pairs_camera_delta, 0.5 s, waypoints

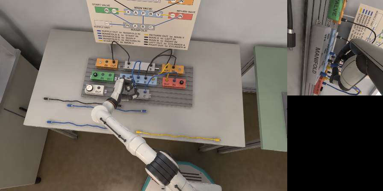R -32 -46 1220, 87 -11 48, -29 -90 31, 0, tips 23 53 152, 27 80 156, 9 64 90, -14 60 80, -31 59 72. Base. Camera 1230, 0 -32 -95

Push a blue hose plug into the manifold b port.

position x=+6 y=+3 z=+11 rotation rx=+2.8 ry=-2.1 rz=+1.0 grip=+1 thumb thumb_x=+4 thumb_y=+21 thumb_z=-10 index index_x=+3 index_y=-21 index_z=-12 middle middle_x=+0 middle_y=+0 middle_z=+0 ring ring_x=+0 ring_y=+0 ring_z=+0 little little_x=+1 little_y=-1 little_z=+1 | base forward=+0 left=+0 turn_left=+0.0
